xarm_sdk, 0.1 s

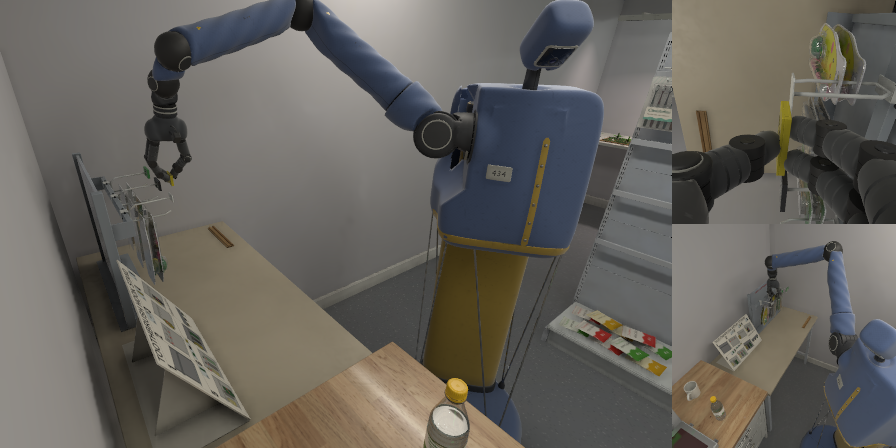R 346 -1003 1237, -8 -20 -98, 80 -60 6, 2, tips 0 -13 177, 15 11 178, -15 11 178. Base. Camera 1246 -245 1582, -87 -23 -43, -26 96 2
arm.set_servo_cartesian([345.8, -1002.8, 1237.2, 176.8, 12.3, 52.5])
arm.set_gripper_position(10)
arm.move_thumb(0.0, -13.3, 176.6)
arm.move_index(15.2, 11.4, 178.0)
arm.move_middle(-15.2, 10.6, 178.5)
base.move(0.0, 0.0, 0.0)

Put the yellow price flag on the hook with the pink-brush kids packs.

arm.set_servo_cartesian([353.8, -999.0, 1232.4, 176.3, 12.2, 52.9])
arm.set_gripper_position(0)
arm.move_thumb(0.0, 1.0, 170.2)
arm.move_index(15.2, 0.6, 173.8)
arm.move_middle(-15.2, -2.0, 173.4)
base.move(-0.1, 0.1, 0.0)
